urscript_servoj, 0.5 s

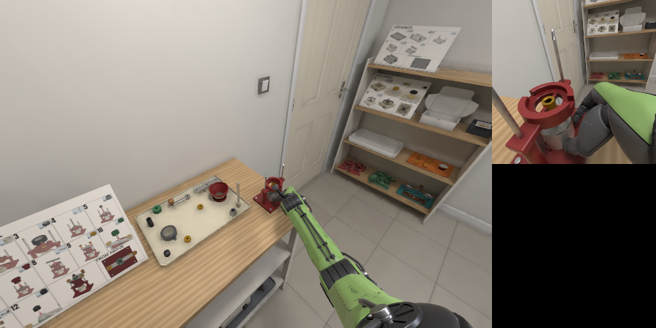R joints 20 28 63 -39 88, 634 -464 900, 62 18 -77, 29 -96 0, 16, tips 15 25 124, 15 69 125, 6 43 75, -10 40 66. Torso joints 812. Base. Camera 127 -40 1581, 71 -36 -61, -46 -89 0
servoj([0.3510, 0.4927, 1.1058, -0.6781, 1.5436])
rq_move(213)
set_thumb([0.015, 0.025, 0.124])
set_index([0.015, 0.069, 0.125])
set_middle([0.006, 0.043, 0.075])
set_ring([-0.010, 0.040, 0.066])
set_torso([0.812])
set_base([0.000, 0.000, 0.0000])

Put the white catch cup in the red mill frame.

servoj([0.3797, 0.4783, 1.0699, -0.6646, 1.5197])
rq_move(215)
set_index([0.015, 0.067, 0.125])
set_base([0.000, 0.000, 0.0001])
